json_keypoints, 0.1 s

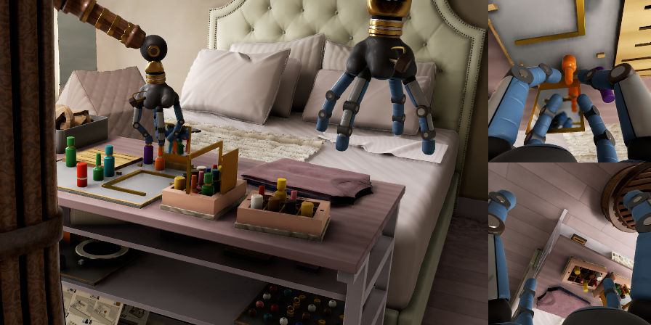R 414 -502 326, 0 0 -100, 0 100 0, 195, tips 0 -110 179, 109 0 179, 0 109 179, -109 0 179. L 684 361 115, 14 2 -99, -79 61 -10, 43, tips 0 31 179, 32 0 179, 0 -31 178, -31 0 179. Base. Camera -594 -1002 553, 76 60 -26, 63 -77 6
{"right": {"points": [414.3, -501.7, 445.9, 414.0, -609.2, 325.7, 414.0, -393.8, 326.0], "thumb": [0.0, -109.6, 178.9], "index": [109.4, 0.0, 179.0], "middle": [0.0, 109.4, 179.0], "ring": [-109.4, 0.0, 179.0]}, "left": {"points": [667.2, 359.1, 233.4, 659.1, 380.0, 111.4, 708.8, 341.9, 117.8], "thumb": [0.0, 31.3, 178.5], "index": [31.7, 0.0, 179.1], "middle": [0.0, -31.2, 178.4], "ring": [-31.3, -0.3, 178.5]}, "base": [0.0, 0.0, 0.000]}

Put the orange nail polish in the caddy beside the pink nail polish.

{"right": {"points": [414.2, -501.4, 446.1, 413.9, -608.9, 326.0, 414.0, -393.5, 326.3]}, "left": {"points": [667.2, 358.7, 226.8, 660.9, 378.2, 105.0, 707.1, 342.7, 111.0], "thumb": [0.0, 27.3, 178.5], "index": [26.7, 0.0, 178.1], "middle": [0.0, -27.2, 178.4], "ring": [-27.3, -0.3, 178.5]}, "base": [0.0, 0.1, 0.000]}
